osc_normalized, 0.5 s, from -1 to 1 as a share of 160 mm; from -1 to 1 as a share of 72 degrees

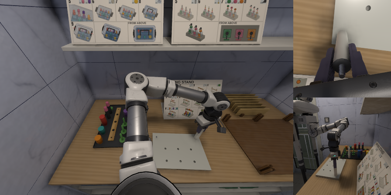R 573 -317 120, -1 0 -100, -32 95 0, 24. Base. Camera 255 -1 638, 76 -1 -65, -1 -100 0

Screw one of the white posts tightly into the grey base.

[0.001, -0.002, -0.002, 0.000, -0.001, -0.825, 0.74, 0.000, 0.000, 0.000]
